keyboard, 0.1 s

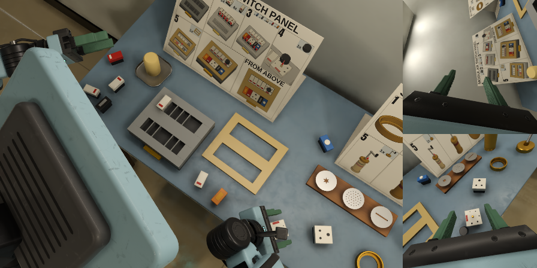R 192 990 107, 68 71 19, 26 0 -97, 65. L -235 794 526, 97 -2 25, -7 94 34, 65. Base. Camera 1082, -1 94 34, 100 1 0

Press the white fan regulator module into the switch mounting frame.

L> f4 s5 i8 e2 j1
